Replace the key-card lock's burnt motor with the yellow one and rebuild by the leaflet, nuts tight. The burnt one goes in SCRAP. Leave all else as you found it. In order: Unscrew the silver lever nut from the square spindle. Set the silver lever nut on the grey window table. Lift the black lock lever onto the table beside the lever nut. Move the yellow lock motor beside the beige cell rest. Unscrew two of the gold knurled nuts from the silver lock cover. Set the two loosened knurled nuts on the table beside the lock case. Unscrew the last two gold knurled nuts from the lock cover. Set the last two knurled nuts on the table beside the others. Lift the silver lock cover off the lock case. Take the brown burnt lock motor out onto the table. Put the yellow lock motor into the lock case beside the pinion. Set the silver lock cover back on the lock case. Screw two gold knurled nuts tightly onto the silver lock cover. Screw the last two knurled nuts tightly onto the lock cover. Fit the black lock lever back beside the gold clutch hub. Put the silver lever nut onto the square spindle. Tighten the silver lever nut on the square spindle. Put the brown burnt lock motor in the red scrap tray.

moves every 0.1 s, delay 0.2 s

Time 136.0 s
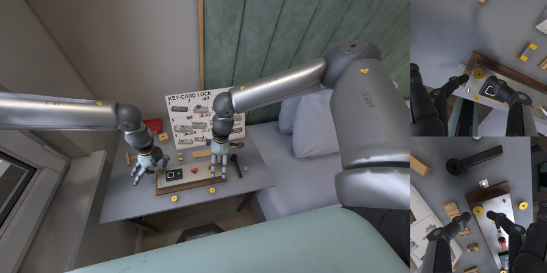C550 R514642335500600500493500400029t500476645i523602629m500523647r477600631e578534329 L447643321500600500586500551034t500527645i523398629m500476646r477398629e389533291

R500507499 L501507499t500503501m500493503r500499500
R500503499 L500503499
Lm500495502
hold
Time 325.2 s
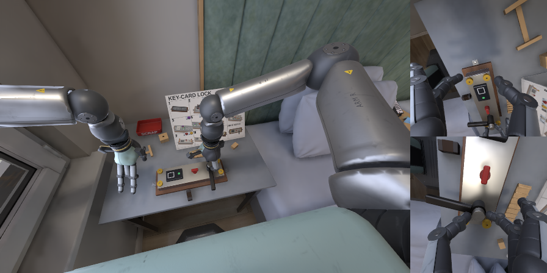C550 R505638325500600499456500590028t500476645i523578645m500521646r477578646e571536331 L434626315500600500513500599059t500539645i523400631m500462647r477401632e379522277

R500499499500463500500t500500501i500515490m500501500r500513491
R501499500500447500500i500512491r500511492e496491499
R501500499500441500500i500509493r500510492
R500500499500441500500r500507494e497490499
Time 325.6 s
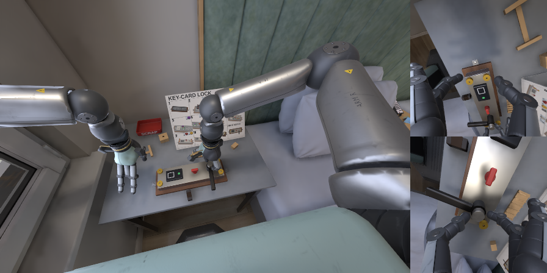C550 R505638325500600500435500576031t500475645i523593637m500523646r477591638e570535331 L434626315500600500513500599059t500539645i523400631m500462647r477401632e379522276

R501499499500441500500r500504496
R501499499499440500500t500499500i500501499e496490498
R501499499499441500500
R500499500500440500500e495490498
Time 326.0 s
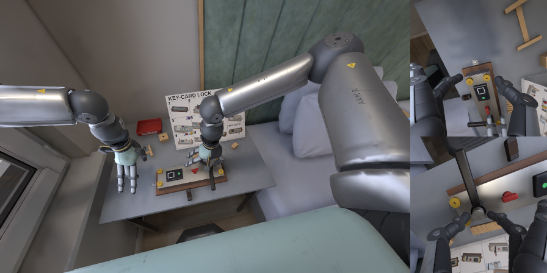C550 R505638325500600500400500497031t500475645i523602630m500524646r477601630e569531330 L434626315500600500513500599059t500539645i523400631m500462647r477401632e379523277

R500499499500441500500
R500499499500440500500e494489498
R500500499500441501500
R501500499500441500500e493489497
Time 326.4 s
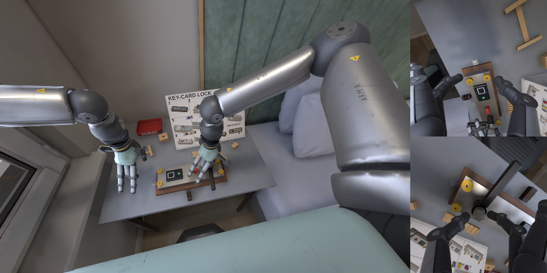C550 R505638325500600500440500420032t500474645i523602629m500524646r477602629e566527329 L434626315500600500513500599059t500539645i523400631m500462647r477401632e379522277

R501499499500441500500
R500499500500440500500
R500499499500441500500e492490497
R501499499500440500500
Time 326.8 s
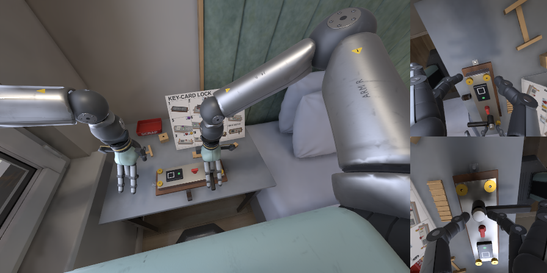C550 R505638325500600500525500403032t500474645i523602629m500524646r477602629e564522328 L434626315500600500513500599059t500539645i523400631m500462647r477401632e379523277

R501499499500441500500e500500500
R500500499500441500500
R501500500499441500500e501503501
R501499500500440500500e502503501
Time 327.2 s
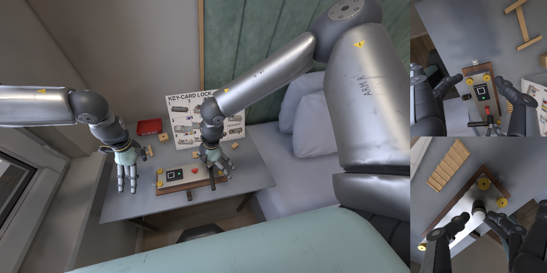C550 R505638325500600500591500460032t500474645i523602629m500524646r477602629e562519327 L434626315500600500513499599059t500539645i523400631m500462647r477401632e379523277

R500499499500441500500
R500499499500441500500e500502501
R500499499500441500500
R501500499500441500500
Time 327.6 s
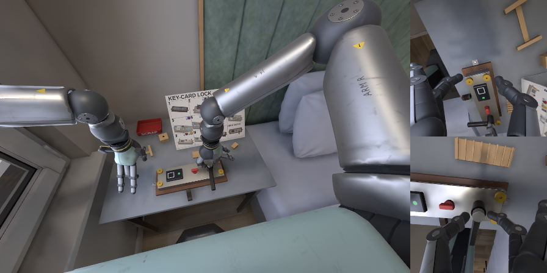C550 R505638325500600500589500546032t500474645i523602629m500524646r477602629e562519327 L434626315500600500513500599059t500539645i523400631m500462647r477401632e378523277

R501499499500440500500
R501499499499455500500
R501499499500478500500
hold
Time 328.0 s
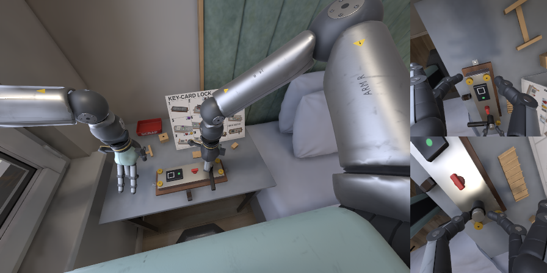C550 R505638325500600500519500598032t500474645i523602629m500524646r477602629e561517326 L434626315500600500513500599059t500539645i523400631m500462647r477401632e379523277

R501500499500500500500
hold
R500499500t500504500m500497500
Rt500505500m500495500
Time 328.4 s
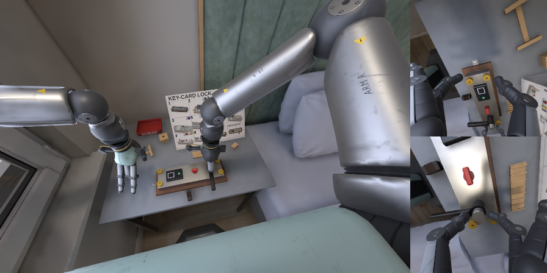C550 R505638325500600500500500600032t500474645i523602629m500524646r477602629e560516326 L434626315500600500513500599059t500539645i523400631m500462647r477401632e379523277

Rt500505500
Rt500505500m500495500
Rt500502499m500497499
Rt500507497i500496503m500490496r500499502
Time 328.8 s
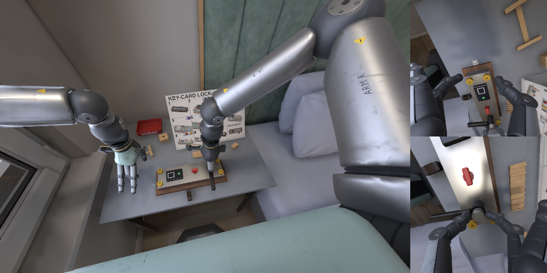C550 R505638325500600500500500600024t500478645i523602629m500519646r477602629e560516326 L434626315500600500513500599059t500539645i523400631m500462647r477401632e379523277

Rt500512495i500494505m500483492r500497503
Rt500514495i500494505m500480492r500494505
R501499499t500514495i500494505m500480492r500494505
Ri500494505r500494505
Ri500493505r500494505
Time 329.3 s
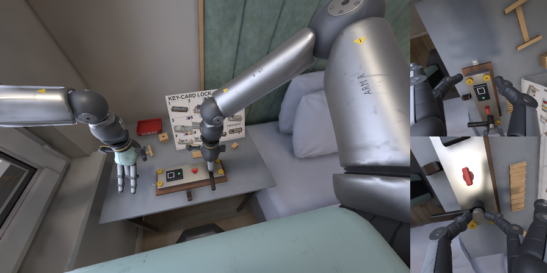C550 R505638325500600500500500600019t500480644i523597633m500517645r477599632e560516326 L434626315500600500513500599059t500539645i523400631m500462647r477401632e379523277

Ri500493504r500493505
R501499499500513500500i500493504r500493504
R501499499500537500500i500493504r500494504
R500499499500554500500i500493504r500493504e506510504
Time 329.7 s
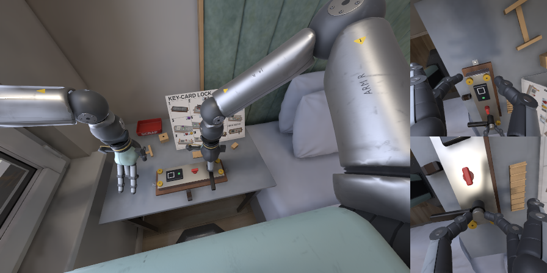C550 R505638325500600500500500600019t500480644i523589639m500517645r477592638e560516326 L434626315500600500513500599059t500539645i523400631m500462647r477401632e379523277

R500499499500558500500
R500499499501560500500
R501499499501559500500i500497501r500497501e505510503
R501499499500559500500
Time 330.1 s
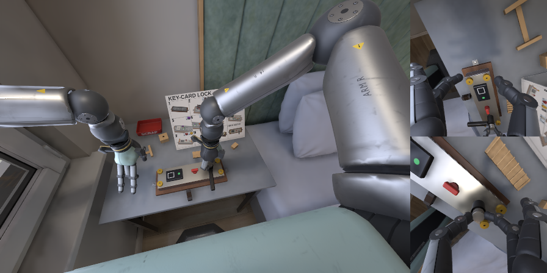C550 R505638325500600499565501576019t500480644i523581644m500517645r477584643e563520327 L434626315500600500513500599059t500539645i523400631m500462647r477401632e379523277

R500499499500560500500i500498501r500497501
R500499499501559500500r500497501
R500499499501559500500e504510503
R501499499500560500500
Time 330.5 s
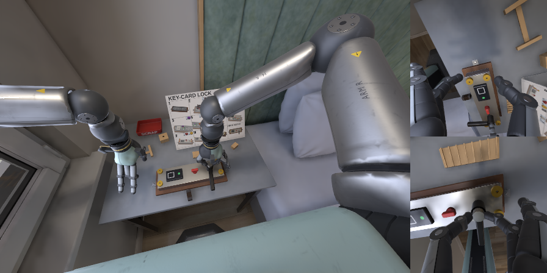C550 R505638325500600499600500497019t500480644i523578645m500517646r477580644e566525329 L434626315500600500513500599059t500539645i523400631m500462647r477401632e379523277

R500499499500559500500e504509502
R500499499500559500500
R500499499501560500500
R500499500501560500500e503509502
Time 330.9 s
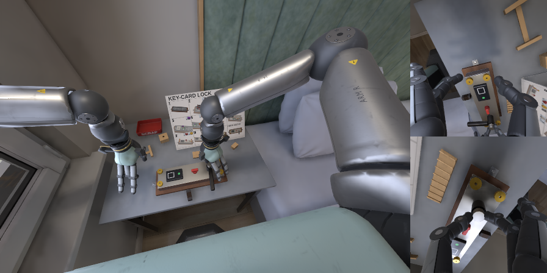C550 R505638325500600499560500420019t500481644i523578645m500517646r477578645e568529330 L434626315500600500513500599059t500539645i523400631m500462647r477401632e379523277

R501499500500559500500
R500499499500559500500
R500499499500559500500e501507501
R501499499500559500500
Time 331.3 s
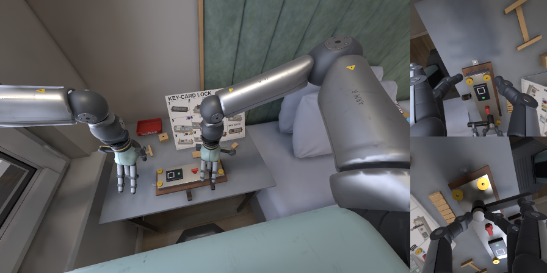C550 R505638325500600500475500403019t500481644i523578645m500517646r477578645e570534331 L434626315500600500513500599059t500539645i523400631m500462647r477401632e379523277

R501499500500559500500e500504500
R501499500501560500500e499498500
R500499499501559499500
R501499499500559500500e499505500
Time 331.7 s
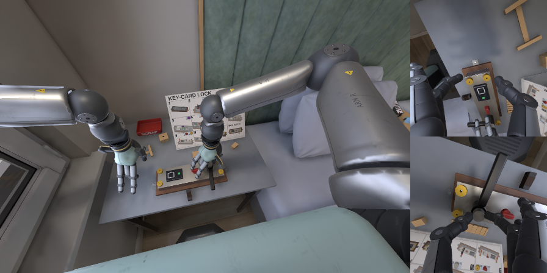C550 R505638325499600499409499459019t500481644i523578645m500517646r477578645e571536331 L434626315500600500513500599059t500539645i523400631m500462647r477401632e379523277

R501499499500560500500e501498500
R501499499500560500500e497494499
R500499499500560500500
R501499499500547500500
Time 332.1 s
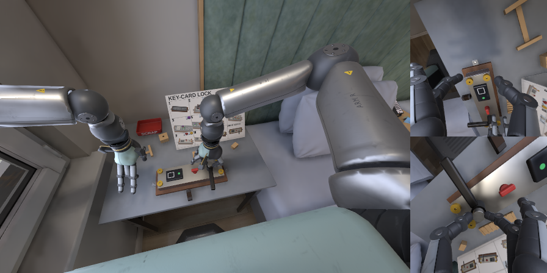C550 R505638325500600500411500545019t500481644i523578645m500517646r477578645e571536331 L434626315500600500513500599059t500539645i523400631m500462647r477401632e379523276

R501499500500523500500
hold
hold
Rt500510496m500484494
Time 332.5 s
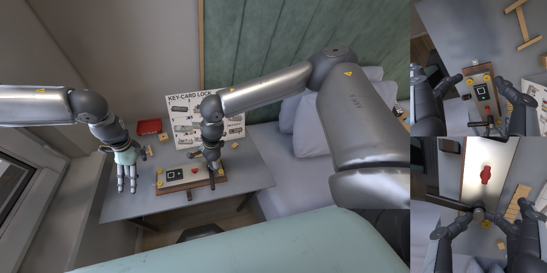C550 R505638325500600499456500590019t500481644i523578645m500517646r477578645e571537331 L434626315500600500513500599059t500539645i523400631m500462647r477401632e379522276

Rt500503499m500495498
Rt500499500m500501500
hold
Rt500499500
Rm500501500
Rt500497500m500503500
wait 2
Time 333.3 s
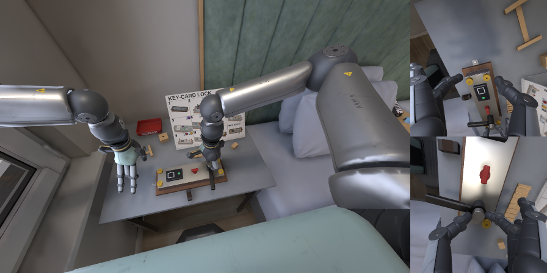C550 R505638326500600499456500590024t500478645i523578645m500520646r477578645e571537331 L434626315500600500513500599059t500539645i523400631m500462647r477401632e379522277

Ri500511494r500511494
R500499499500497500500t500499500i500516490m500501500r500517491
R500499499500477500500t500499500i500518488m500502500r500515491
R501499499500455500500t500499500i500513491r500513491e496491499
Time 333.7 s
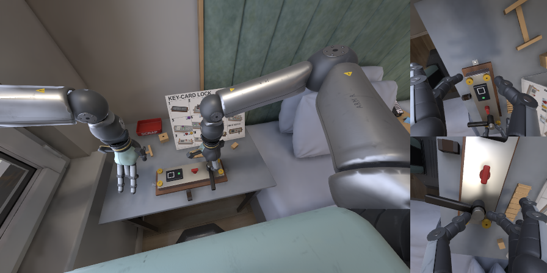C550 R505638326500600499456500590029t500476645i523583643m500522646r477584642e571537331 L434626315500600500513500599059t500539645i523400631m500462647r477401632e379522277

R501500499500445500500i500509493r500509493
R500499499500442501500t500499500i500506496
R500499499500443500500r500503497e496491499
R501499499500442500500
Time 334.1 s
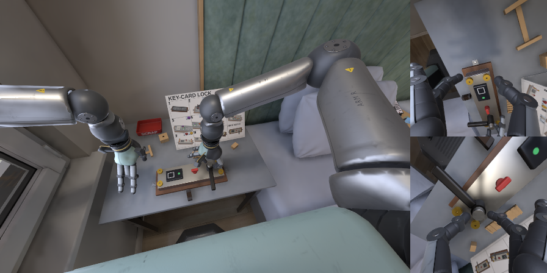C550 R505638326500600500410500544031t500475645i523600631m500524646r477601631e570535331 L434626315500600500513500599059t500539645i523400631m500462647r477401632e379523277

R500499499500442500500e494489498
R500500499500443500500r500503497
R501499499500444500500r500503498
R501499499499443500500e496491498
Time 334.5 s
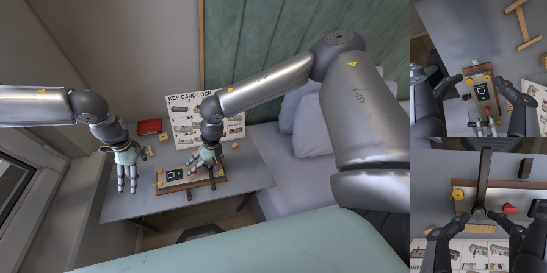C550 R505638325500600500409500459032t500474645i523602629m500524646r477600632e568530330 L434626315500600500513500599059t500539645i523400631m500462647r477401632e379523277

R500499500500443500500
R500499499500444500500e494490498
R501499499500443500500r500501499
R501500499500443500500e493489497
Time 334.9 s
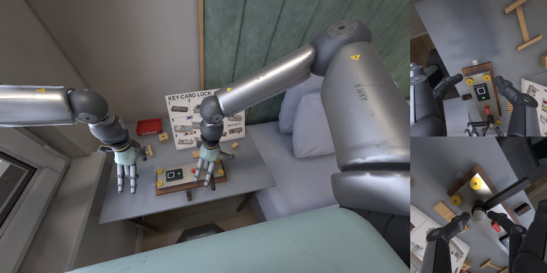C550 R505638325500600500471500404032t500474645i523602629m500524646r477602630e566526329 L434626315500600500513500599059t500539645i523400631m500462647r477401632e379523277

R500500499500443500500
R500499500500447500500
R501499499500467500500
R501499499500488500500
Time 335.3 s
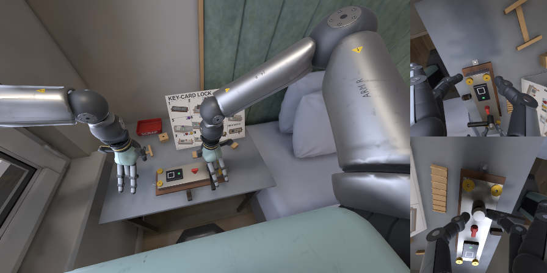C550 R505638325500600500553500415032t500474645i523602629m500524646r477603629e564522328 L434626315500600500513500599059t500539645i523400631m500462647r477401632e379523277

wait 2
Rt500501500m500499500
R501500498t500504500m500496500
hold
Rt500504500m500496500
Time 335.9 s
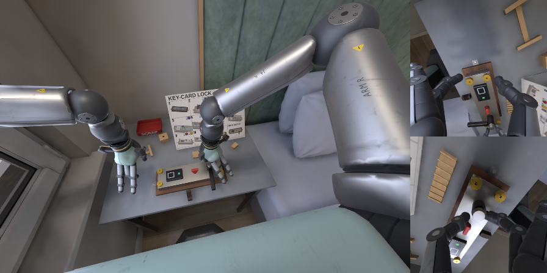C550 R505638325500600500568500427032t500475645i523602629m500524646r477603629e563521328 L434626315500600500513500599059t500539645i523400631m500462647r477401632e379523277

Rt500504500m500496500
R500499499500503500500t500500501m500500501
R500499499500521500500t500505498i500498501m500492497r500498502
R501500499500540500500t500511496i500495504m500484494r500494505e504508503
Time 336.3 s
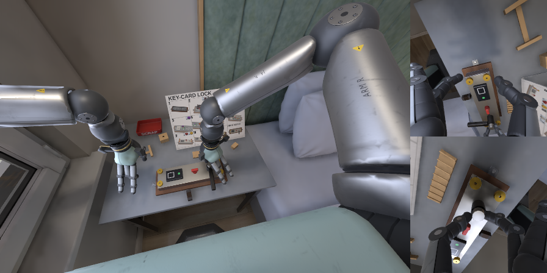C550 R505638325500600500568500427023t500479645i523602629m500520646r477603629e563521328 L434626315500600500513500599059t500539645i523400631m500462647r477401632e379523277

R501500500500549500500t500515494i500494505m500479491
R501499500501551500500i500494505m500481492r500494505e505509503
R501499499501550500500t500514495i500494505m500480492r500494505
R501499499500551500500i500493505r500493505e504508502
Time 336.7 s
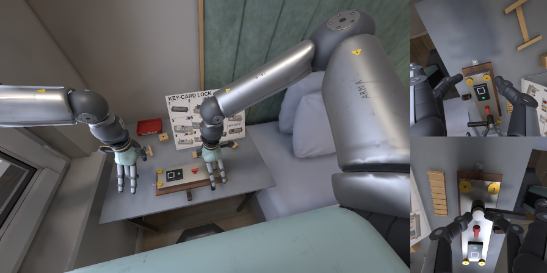C550 R505638325500600499524499403019t500480644i523598633m500517646r477598633e565524329 L434626315500600500513499599059t500539645i523400631m500462647r477401632e379523277

R500499499500550500500i500493504r500493505
R500499499500547500500i500493504r500494504
R500499499500530500500i500493504r500494503
R501499499501511500500i500493504r500496502
